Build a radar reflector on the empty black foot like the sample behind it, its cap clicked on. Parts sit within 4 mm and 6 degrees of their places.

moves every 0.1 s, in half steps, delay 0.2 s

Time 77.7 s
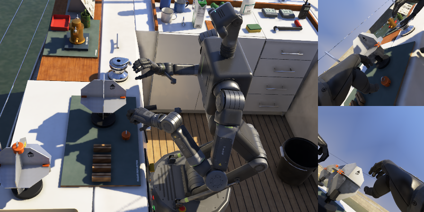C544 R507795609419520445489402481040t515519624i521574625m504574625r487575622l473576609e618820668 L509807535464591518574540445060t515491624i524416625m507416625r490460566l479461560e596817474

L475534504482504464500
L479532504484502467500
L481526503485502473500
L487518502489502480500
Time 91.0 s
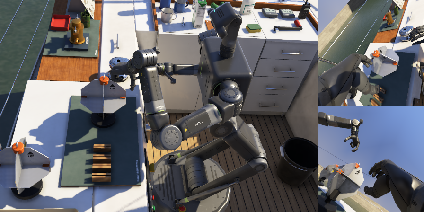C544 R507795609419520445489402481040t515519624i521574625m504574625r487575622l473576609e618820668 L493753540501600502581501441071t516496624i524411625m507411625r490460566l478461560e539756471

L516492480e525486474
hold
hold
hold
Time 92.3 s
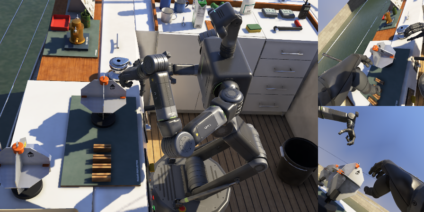C544 R507795609419520445489402481040t515519624i521574625m504574625r487575622l473576609e618820668 L503749529501600502581500441071t516496624i524411625m507411625r490460566l478461560e547753461

done
